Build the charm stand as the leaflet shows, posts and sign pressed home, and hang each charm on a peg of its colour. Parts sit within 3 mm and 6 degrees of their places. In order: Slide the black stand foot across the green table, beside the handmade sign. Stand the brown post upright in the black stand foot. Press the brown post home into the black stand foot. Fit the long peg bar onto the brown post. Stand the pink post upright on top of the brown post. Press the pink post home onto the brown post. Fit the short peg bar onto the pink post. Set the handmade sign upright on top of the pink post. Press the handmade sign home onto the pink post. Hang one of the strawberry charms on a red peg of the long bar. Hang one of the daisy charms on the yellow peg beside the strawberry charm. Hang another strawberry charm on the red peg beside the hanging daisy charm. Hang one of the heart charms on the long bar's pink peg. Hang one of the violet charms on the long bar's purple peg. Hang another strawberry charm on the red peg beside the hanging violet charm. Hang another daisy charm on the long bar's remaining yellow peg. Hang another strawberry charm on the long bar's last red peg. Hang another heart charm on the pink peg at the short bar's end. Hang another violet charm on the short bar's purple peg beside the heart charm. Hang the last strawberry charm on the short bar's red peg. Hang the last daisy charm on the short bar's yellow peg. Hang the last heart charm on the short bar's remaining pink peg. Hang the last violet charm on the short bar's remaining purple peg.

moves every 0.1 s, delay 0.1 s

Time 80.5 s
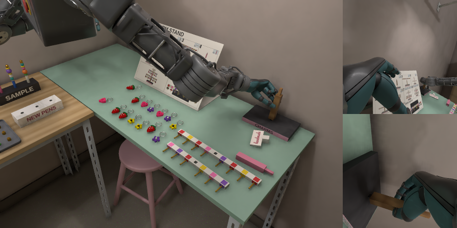C538 R599657465568544442566498575017t515530625i524562626m507563625r490543555e514592403 L429604547558552437418538456096t515512623i521394624m504394625r487393622e330593496

hold
R500500500
hold
R500503500
R499509501
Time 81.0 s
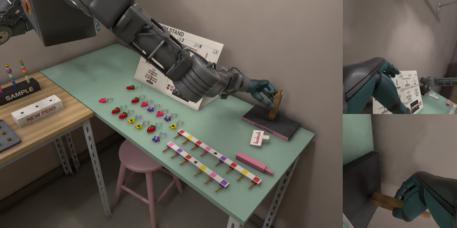C538 R599657465568544442566498575017t515530625i524562626m507563625r490543555e514592403 L429604547558552437418538456096t515512623i521394624m504394625r487393622e330593496

R498515501
R498516502
R496516500t505517495i498490497m499494498
R496511500500500501500t507520493i498488496m499492497
Rt508523492i498487495m499491496
